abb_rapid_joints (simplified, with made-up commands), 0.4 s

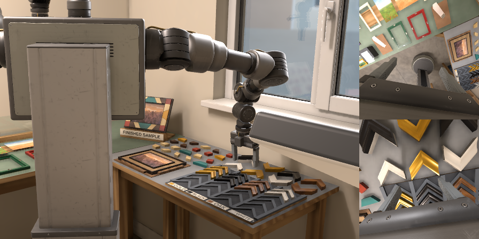R joints 66 68 -96 83 -58 -12 -25, 444 -581 61, 8 -10 -99, -78 -62 0, 95. L joints 134 15 -133 76 -74 48 142, 588 235 498, 0 0 -100, 0 -100 0, 110. Torso joints 855. Base. Camera -1146 -184 619, 97 -8 -23, -8 -100 2
T_ROB_R: MoveAbsJ [66.1,68.0,-96.0,83.3,-58.0,-12.1,-24.6], v10, fine, tool0;
T_ROB_R: g_MoveTo 94.8;
T_ROB_L: MoveAbsJ [134.4,14.6,-132.7,76.2,-74.1,47.9,141.8], v10, fine, tool0;
T_ROB_L: g_MoveTo 110.0;
Set_torso [855.4];
Set_base [0.0,0.0,0.0];

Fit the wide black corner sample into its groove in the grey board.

T_ROB_R: MoveAbsJ [66.6,58.4,-96.0,71.2,-51.0,-23.8,-28.8], v300, fine, tool0;
Set_base [-0.3,0.0,0.0];
